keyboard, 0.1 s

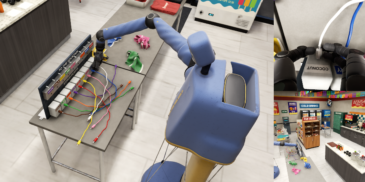R -238 1495 1772, -12 99 5, -33 0 -94, 21, tips 0 -22 158, 15 21 160, -15 21 160. Base. Camera 1547, 5 71 71, 100 -8 0

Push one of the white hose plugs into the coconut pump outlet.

> r1 z6 index 0 -1 1 B 0 0 -0.1
